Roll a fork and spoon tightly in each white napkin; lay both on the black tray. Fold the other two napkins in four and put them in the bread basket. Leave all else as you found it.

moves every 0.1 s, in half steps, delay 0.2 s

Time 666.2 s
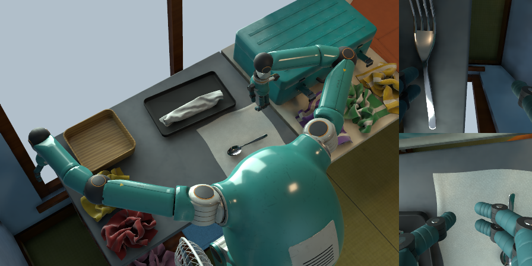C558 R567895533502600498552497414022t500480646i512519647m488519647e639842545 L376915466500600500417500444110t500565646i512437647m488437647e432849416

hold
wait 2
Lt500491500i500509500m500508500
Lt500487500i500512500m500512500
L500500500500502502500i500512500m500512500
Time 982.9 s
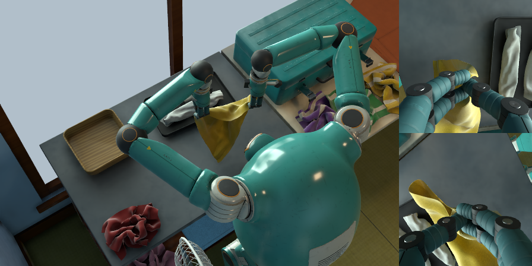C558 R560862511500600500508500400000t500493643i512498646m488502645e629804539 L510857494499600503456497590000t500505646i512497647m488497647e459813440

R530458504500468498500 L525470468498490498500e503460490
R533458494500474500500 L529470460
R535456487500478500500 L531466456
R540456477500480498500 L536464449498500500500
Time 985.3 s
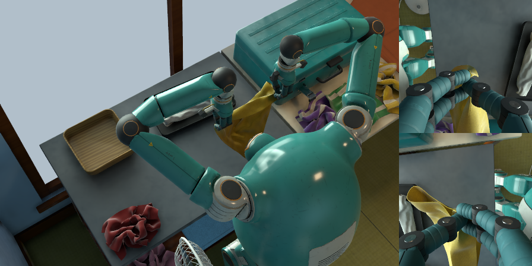C558 R578840505500600500552500414000t500494643i512498646m488502645e645793534 L526840472500600500448500586000t500505646i512497647m488497647e461797438

R500500500i500509500
Ri500508500m500482490
hold
hold
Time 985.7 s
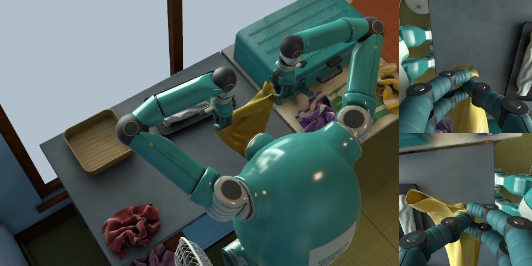C558 R578840506500600500552500414000t500499641i512511647m488504647e645793534 L526840473500600500448500586000t500505646i512497647m488497647e461797438

hold
hold
hold
hold
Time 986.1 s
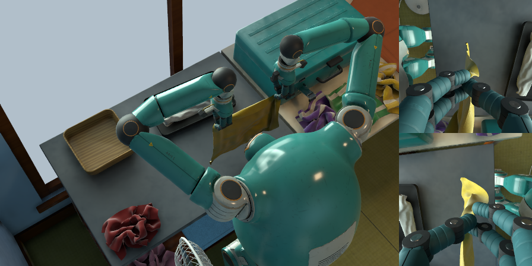C558 R578840505500600500552500414000t500504638i512516647m488503646e645793534 L526840472500600500448500586000t500505646i512497647m488497647e461797438

hold
hold
hold
hold
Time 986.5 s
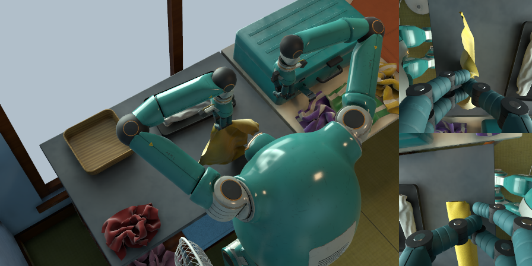C558 R578840506500600500552500414000t500509635i512517647m488494641e645793534 L526840473500600500448500586000t500505646i512497647m488497647e461797438

hold
hold
hold
hold
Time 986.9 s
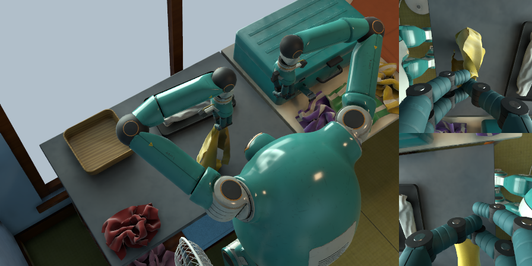C558 R578840506500600500552500414000t500509635i512517647m488494641e645793534 L526840472500600500448500586000t500505646i512497647m488497647e461797438

hold
hold
hold
hold
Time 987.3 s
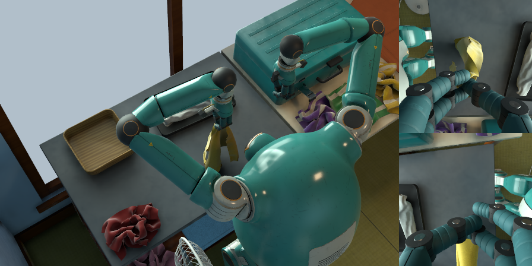C558 R578840506500600500552500414000t500509635i512517647m488494641e645793534 L526840472500600500448500586000t500505646i512497647m488497647e461797438

hold
hold
hold
hold
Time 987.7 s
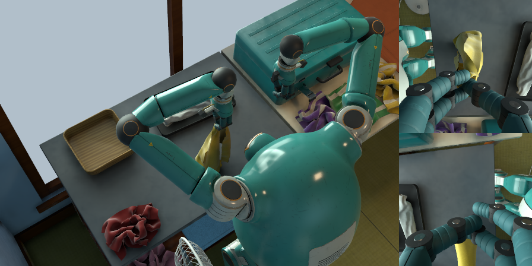C558 R578840506500600500552500414000t500509635i512517647m488494641e645793534 L526840472500600500448500586000t500505646i512497647m488497647e461797438

hold
hold
hold
hold
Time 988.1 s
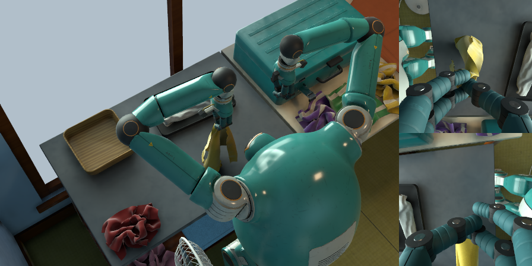C558 R578840506500600500552500414000t500509635i512517647m488494641e645793534 L526840472500600500448500586000t500505646i512497647m488497647e461797438

hold
hold
hold
hold
